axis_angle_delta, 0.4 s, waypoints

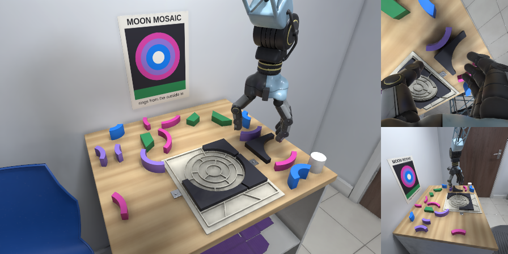R 664 -167 82, 0 -1 -100, -55 -83 1, 99, tips 0 -63 176, 30 60 178, 0 60 178, -30 59 179. Base. Camera 161 209 470, 80 -25 -55, -30 -95 -1

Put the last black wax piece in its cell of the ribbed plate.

position: -0.1 0.1 -2.9; rotation: 0.64 0.76 0.08 0.8; gripper: 8.6; thumb: 0.0 0.5 0.0; index: 0.0 -0.9 0.0; middle: 0.0 -0.9 0.0; ring: 0.0 -0.7 0.0
base: 0.0 0.0 0.0
